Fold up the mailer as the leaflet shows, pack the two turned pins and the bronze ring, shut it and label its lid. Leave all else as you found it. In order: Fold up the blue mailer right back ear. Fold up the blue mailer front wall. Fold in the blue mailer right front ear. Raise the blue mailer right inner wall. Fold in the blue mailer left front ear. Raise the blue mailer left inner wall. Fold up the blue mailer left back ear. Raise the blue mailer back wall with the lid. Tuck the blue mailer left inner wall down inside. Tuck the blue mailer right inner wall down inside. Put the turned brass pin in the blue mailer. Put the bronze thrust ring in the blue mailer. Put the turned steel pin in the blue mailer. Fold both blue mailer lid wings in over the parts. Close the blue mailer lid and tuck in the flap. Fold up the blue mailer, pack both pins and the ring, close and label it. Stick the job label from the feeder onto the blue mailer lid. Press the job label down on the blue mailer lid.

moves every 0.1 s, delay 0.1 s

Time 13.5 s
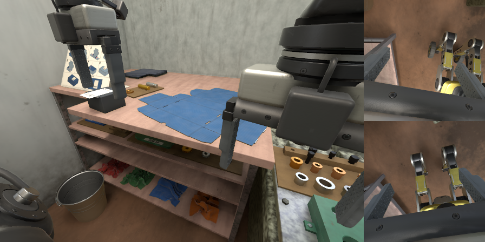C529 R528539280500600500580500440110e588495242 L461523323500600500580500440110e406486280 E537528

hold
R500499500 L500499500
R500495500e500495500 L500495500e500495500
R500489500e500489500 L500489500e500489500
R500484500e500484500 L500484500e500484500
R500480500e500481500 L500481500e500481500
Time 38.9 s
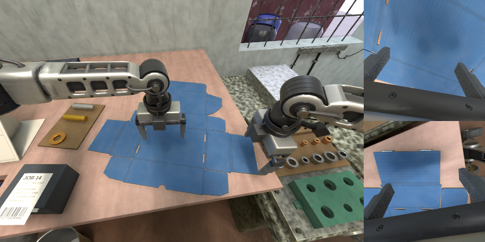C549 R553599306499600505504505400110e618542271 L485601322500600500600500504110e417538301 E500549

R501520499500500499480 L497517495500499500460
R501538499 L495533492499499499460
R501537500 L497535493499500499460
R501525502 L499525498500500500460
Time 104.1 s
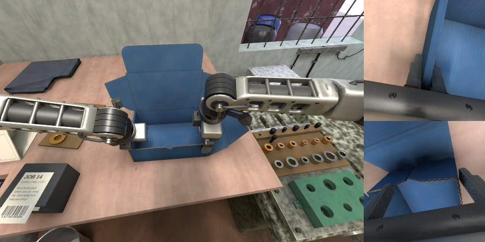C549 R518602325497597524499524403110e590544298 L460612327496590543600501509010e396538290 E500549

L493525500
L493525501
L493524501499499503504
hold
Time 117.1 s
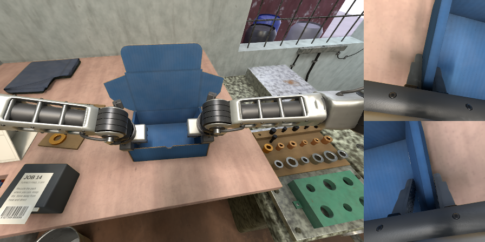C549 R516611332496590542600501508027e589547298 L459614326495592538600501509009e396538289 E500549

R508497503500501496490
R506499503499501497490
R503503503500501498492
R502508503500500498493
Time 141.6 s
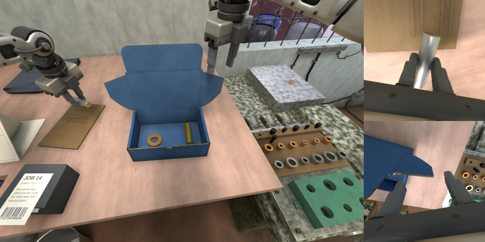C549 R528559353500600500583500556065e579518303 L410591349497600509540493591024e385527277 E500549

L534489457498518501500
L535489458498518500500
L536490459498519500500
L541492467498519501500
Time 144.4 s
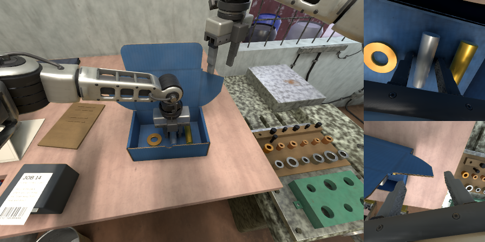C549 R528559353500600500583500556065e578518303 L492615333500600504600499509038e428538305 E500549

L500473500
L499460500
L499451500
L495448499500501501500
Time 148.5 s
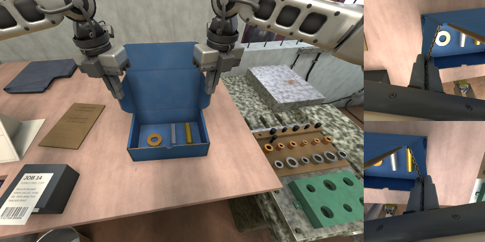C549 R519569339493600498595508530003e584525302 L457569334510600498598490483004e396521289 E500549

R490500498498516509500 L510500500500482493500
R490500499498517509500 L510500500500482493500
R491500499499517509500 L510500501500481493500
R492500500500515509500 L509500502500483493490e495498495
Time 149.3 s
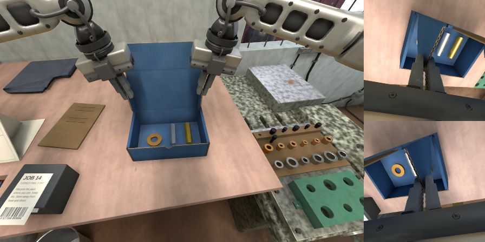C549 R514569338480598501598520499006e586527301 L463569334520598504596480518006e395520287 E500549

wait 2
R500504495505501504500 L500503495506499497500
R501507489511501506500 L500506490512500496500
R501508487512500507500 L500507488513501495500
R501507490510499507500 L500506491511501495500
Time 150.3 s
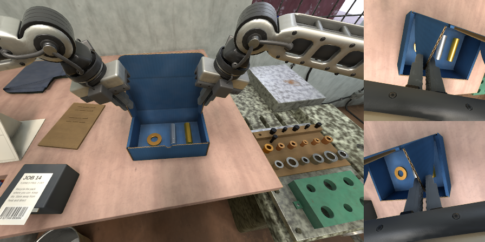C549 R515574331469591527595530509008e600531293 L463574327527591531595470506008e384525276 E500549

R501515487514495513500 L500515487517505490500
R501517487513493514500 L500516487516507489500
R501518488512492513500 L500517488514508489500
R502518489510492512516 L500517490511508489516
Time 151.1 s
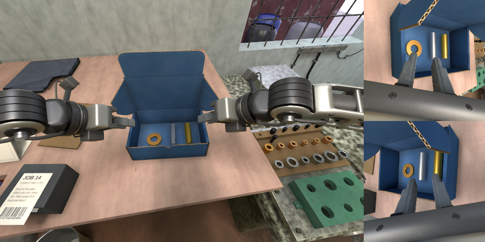C549 R517581322445573540584546529026e616540276 L461581318547574548587454484026e374532255 E500549

R517481495485512498500 L490486490485497493500
R516484503484523497500 L494495496485493489500
R518482510484529497500 L494500501486490487500
R520476513485530496520e492480513 L495500501487490487500
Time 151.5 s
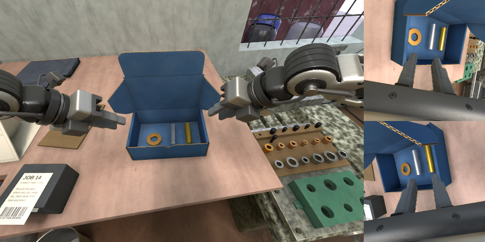C549 R525573323458584536588547494026e615534278 L458577316554576537580441503026e372530250 E500549

R518471513485530496500 L494500501487490487500
R511468513485530496536 L494500502487490487514
R503467512485530496500 L494500503486490487500
R497467510485530496520 L494499503486491487513
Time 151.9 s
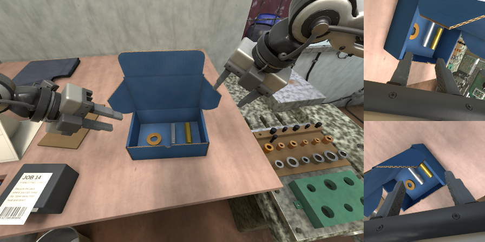C549 R530559328478593530577535447067e607524286 L456577316563571531566430527040e371531247 E500549

R489468508485529496500 L495498504487491487500
R481471507485529496520 L496498505487490487513
R472480504485530496500 L497498505487490488500
R467490501485530496500 L498499505487490488514
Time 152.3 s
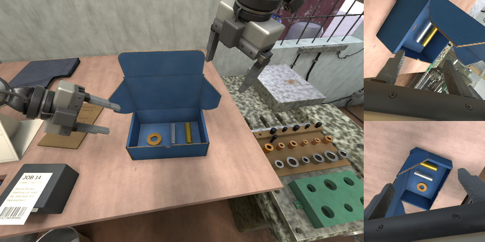C549 R522548331494599514547515413107e590513297 L454576318572564527546426549065e371531246 E500549

R464497499485530496500e452481516 L499498506487490487500
R463501498486528496500e453480511 L500498506487490487513
R463503498490520498500e459488508 L500498506487491487500
R462508497494510499500 L501499506487491487513
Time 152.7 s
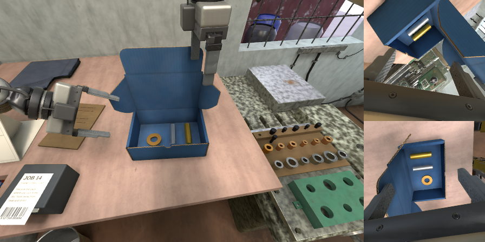C549 R507546331500600496510496401107e570507303 L453576321579554527524431569092e371532247 E500549

R461510497497503499500 L501499507486490487500
R461511496 L501498507486490487500
R467510496 L500498506487490487500
R474510497 L500499505488491488500
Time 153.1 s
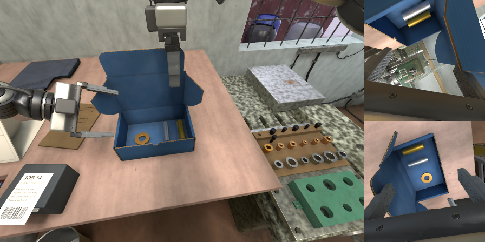C549 R493547330501600496506496400107e557506304 L454575323585544529501444583105e371533248 E500549

R485509498 L500500503492494493500
R493508499 L500500501497498497500
hold
hold
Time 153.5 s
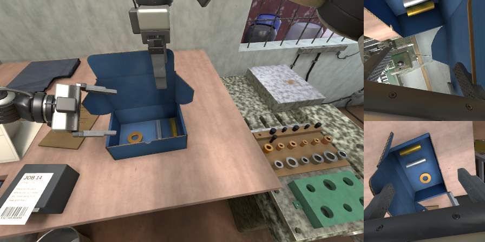C549 R489548329501600496506496400107e553506304 L454575324586540530493451587105e371533247 E500549

hold
hold
L499501501
hold
L498501501
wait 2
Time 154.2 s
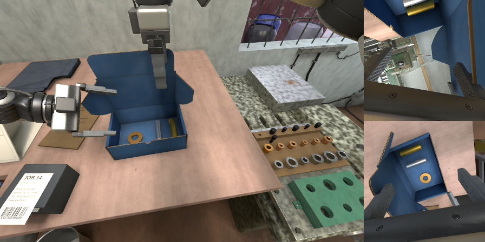C549 R489548329501600496506496400107e553506304 L454575324586540530493450586105e371533247 E500549

L500501501
R500504498 L500499499503505505500
R501497496 L498495495507514515500
R504495495498491500486 L495490491511520522489
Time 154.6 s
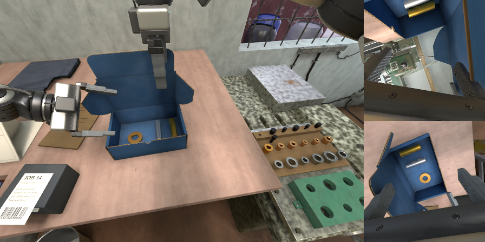C549 R489547328501600495506495400107e554506304 L454574323585547525506446584105e372533248 E500549

R508497497500478499500 L493487488512522524500
R513500499502469498485e509495498 L491485488512523524476
R516502500503466497500e512492497 L489484490512523524500e503488513
R518502500503466498485e517495498 L486484493512523524486e504486515
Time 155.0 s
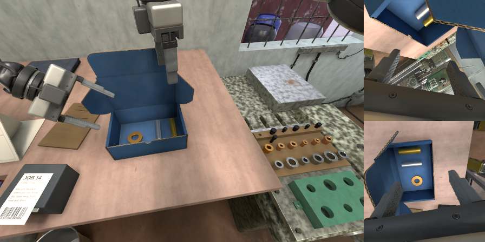C549 R494546327505600499544497410079e557504303 L450568318569572510551443564079e373529252 E500549

R519503501503466498500e518500499 L485485496512523524500
R517506504503466498486 L484487500511522524486
R515508507503466498500 L482488504511522524500
R512509509503466498492 L482490508511523523491
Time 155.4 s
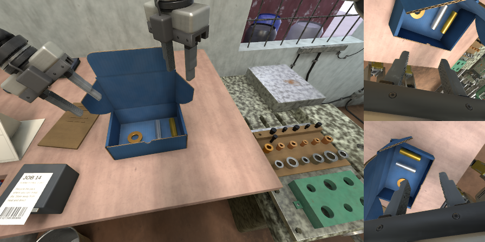C549 R501548329507600506582498442050e565505303 L443561318542591505585459532051e375524259 E500549

R509510511503467498500 L483494512512523524500
R506511512503467497500 L485498515512523524500e510489519
R504512513503466497500 L487501517512522524500e510488517
R504512513504466498500 L489503517511520521500
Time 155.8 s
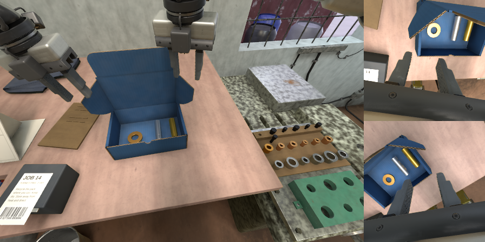C549 R504553334505599514599497488042e569509303 L436560324511599513599490495042e379520267 E500549

R504513513504466498500 L491503514509517518500
R503512513503466498500 L494502509506511512500
R503512514503467498500 L498501504503505505500
R503510513503470498500
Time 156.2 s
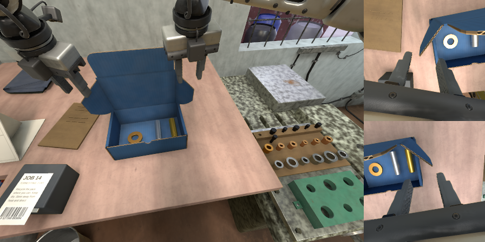C549 R505558340499598520593493536042e573513304 L434561328496597522597509478042e381518270 E500549

R503509510503476498500 L500501500500500500500
R501506507502484499500
hold
R500500501500498500500
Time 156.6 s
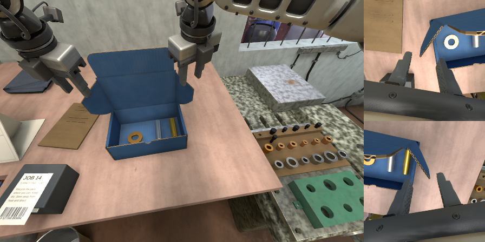C549 R506561343495597522581491558042e575515304 L434561328496597522597509478042e381519270 E500549

hold
hold
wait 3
L501500499
hold
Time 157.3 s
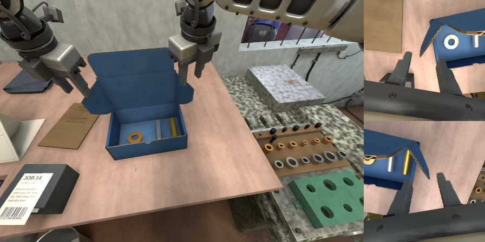C549 R506561343495597522581491558042e575515304 L434561328496597522597509478042e381519270 E500549

hold
hold
R500513503499500500500 L499512505499500500497
R499524507498500500492 L498523508498500500500
R499528508 L498527508498500500495
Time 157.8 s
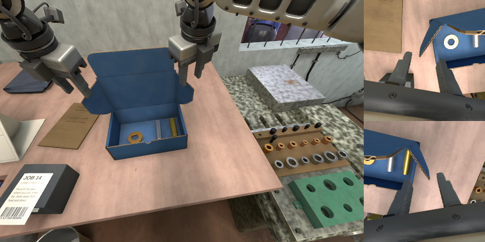C549 R506564344495598521581491558042e574518304 L434564329496598521597509478039e381520272 E500549

R498522505499500500478 L499522506499500500473
R496511502498500499500 L502512503497500499500
R495502501495500499488 L505502502495500499488
R493497500493500499500 L507497503494500499500
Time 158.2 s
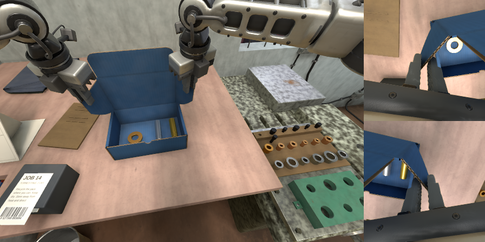C549 R504572345496598518580493559005e571521305 L434572331497599517597507477006e383522274 E500549

R497497502493503498500 L503497503494497499500
R495499499494509502500 L504499501496491495500
R493500496495515506500 L507500499498485492500
R492500495495517508500 L509501499499482490500
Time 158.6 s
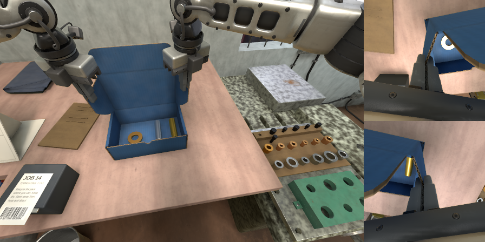C549 R501571345496599510585498553002e567521306 L437571332501599510599501483002e385522277 E500549

R491500495495517511500 L509500500500482489500
R491500496495518512500 L509500500500482488500
R490500496496518512500 L509500501501481487500e494500491
R490500497496518513500e512505498 L509500502502481487500e493501490
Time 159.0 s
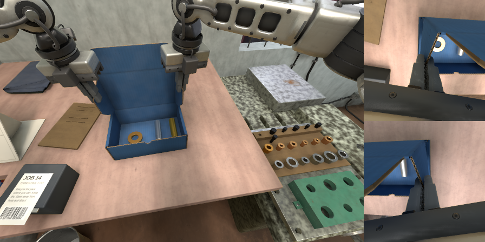C549 R498571344487599508595510530004e569523306 L441571332510599511599489508004e384522275 E500549

R490500498497517513500 L508500502502482488500
R494500499498511509500 L505500502502488491500
hold
hold
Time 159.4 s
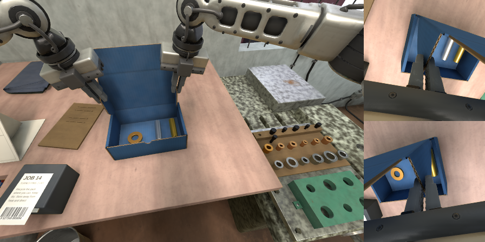C549 R495571343479597509597520512006e571523306 L444571332517597516594479526006e383523274 E500549

R501505493505499509500 L500505495508501495500
R502509487511498513500 L501509489515503493500
R503510485511497513500 L502510487516503493500
R502509489508498510500 L501509491512502493500
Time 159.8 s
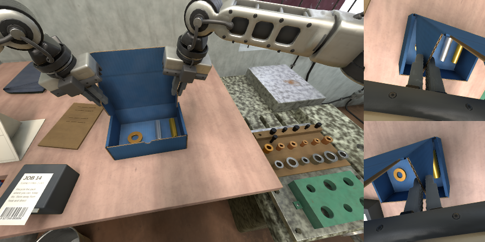C549 R496573340470593520595527517008e581527303 L445573329521593529594473519007e377526265 E500549

R501509491507498509500 L501508493510502494500
R502510491507497510500 L501509492510502494500
R502512490508495512500 L501512491513504493500
R503516488509493514500 L501515489515506491500
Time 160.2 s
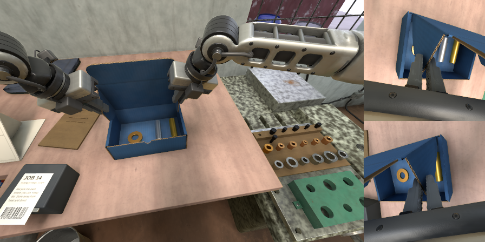C549 R497576336459586531591534525009e590531299 L445577326527586543593466511009e374529256 E500549

R503518488510492514500 L501517488514508490500
R503518489508492513500 L501517489512508490516
R502513493504495509500 L500511493507505493500
R500507497500497505500 L498501496502502495500
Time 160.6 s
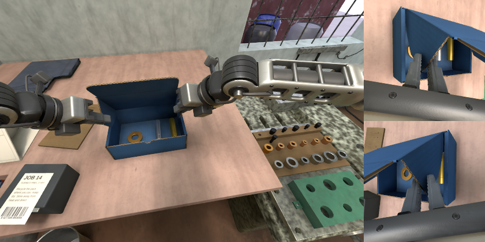C549 R498582332443573538581543539012e599540293 L446583321540573555590456493027e371531243 E500549

L492490492494499497500
L488482487487498495500
L488485490484494488500
L490493496483489480504
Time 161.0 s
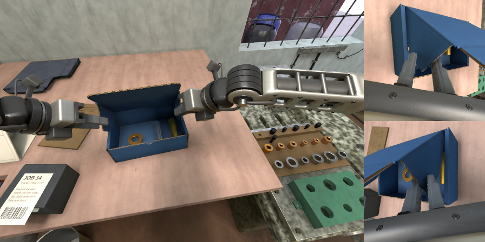C549 R497582331442572538580543541012e599540293 L443579317545576547587450499027e370530238 E500549

L489498500483485476500
L488500502483484475520
L490500503483484476500
L492500504483485476522
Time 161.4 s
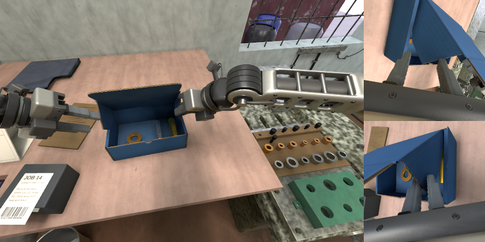C549 R498583332442572538581543540011e599540293 L439578317561568540562427530052e370530233 E500549

L494500505483485476500
R499502499 L495501507483485476522
L498501508483485476500
L501501508483485475508
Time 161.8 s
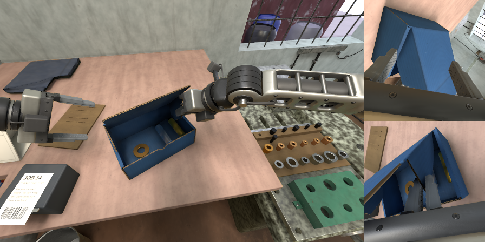C549 R498583331442573537581544540004e599540292 L437578319574554540525423559096e370530233 E500549

L502501507483485475500
L502501505484486478500
L501500503490491486500
hold
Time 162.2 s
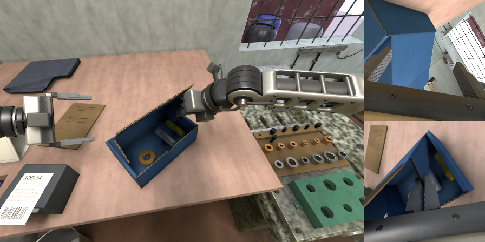C549 R498583331442573537581544540004e599540292 L437579322581538545487438577104e370531234 E500549

hold
hold
hold
L503508498493500502500
L505518497486500505497
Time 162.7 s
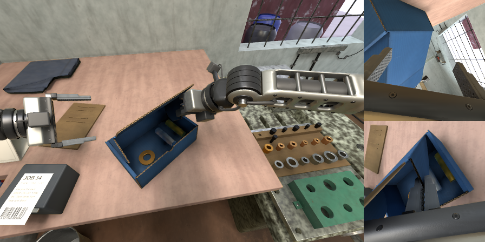C549 R498583331442573537581544540004e599540292 L437579322581537545485439578104e370531235 E500549

L507526496483500506500
L507532496483500506500
L508534495483500506500
L508534495483500506500
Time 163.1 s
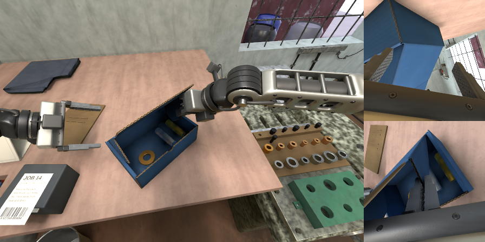C549 R498583331442573537581544540004e599540292 L441591320577554534489459591101e371533242 E500549

L506529496484499506500e504502524
L506522497485499506500e504499522
L506511501490500504500
L506504505
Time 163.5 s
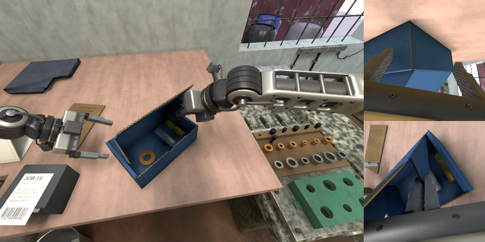C549 R498584331442573537580544540004e599540292 L443602319572566520491480598101e373533252 E500549

R500499499500502502500 L503500509
R501499498500505502500 L501500510
R501499495500509503500 L498499514
R501500493500511502500 L496499518
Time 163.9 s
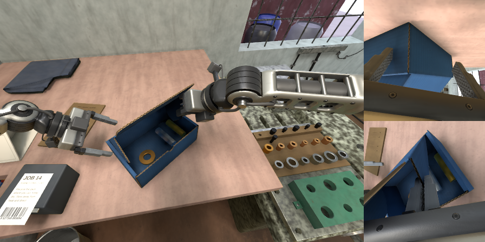C549 R498583331444573540583544535003e599541292 L444602322572567519492482598101e374534255 E500549

R501500492500512502500 L496499521
R501500492500513502500 L497499522
R500500491500514502500 L499499524
R500500491499514502500 L501499524
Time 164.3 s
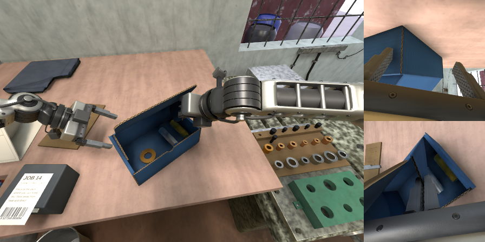C549 R500583329454572552588544518003e597545293 L442602330572567518493482598101e376535262 E500549

R499500491499513502500 L502499525
R499500491499513502500 L504499525
R499501490499513502500 L506499524e510501519
R499501491499512501500 L508499523
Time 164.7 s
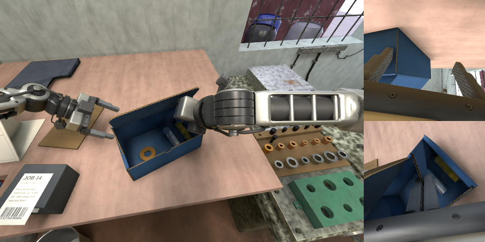C549 R501583327466571561589545498002e591548296 L442602340572568517493482598101e380536269 E500549

R499502492499510501500 L509499521
R499502493498508501500 L509499518
L503499511
R497502496498500502500 L497498503502498498500
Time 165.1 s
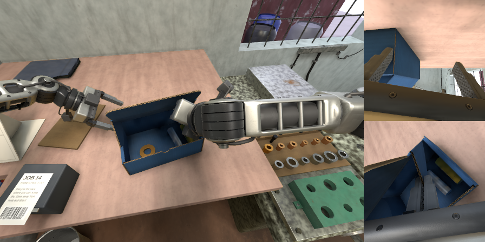C549 R502583325477571567588544483002e586549298 L443602347571568518493482598101e383536274 E500549

L494492493507498497500
L491485485512499496500
L494478475515500495500
L500476467516501495500
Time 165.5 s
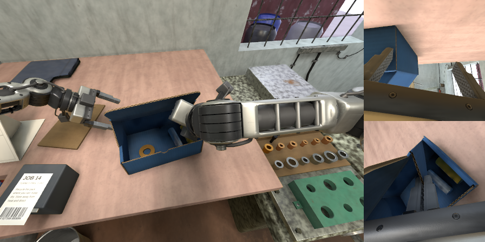C549 R502583324477571566588545483002e586549298 L441597343574562526491471595101e377536263 E500549

L506476463516501495500
L509477463515501495500
L510478462515501495500
L510479463515501495500
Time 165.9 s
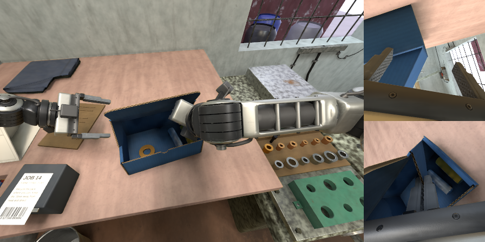C549 R502583324477571566588545483002e586549298 L443587327578549539489450586101e371533243 E500549

L509481468515501496500
L507486476514501496500
L504493487509501497500
hold
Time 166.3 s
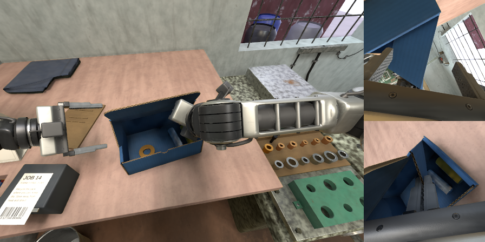C549 R502583325477571566588545483002e586550298 L446580315581535547486434574101e370530232 E500549

L500499500
L500500500
hold
R500502499 L501500501 B499500501
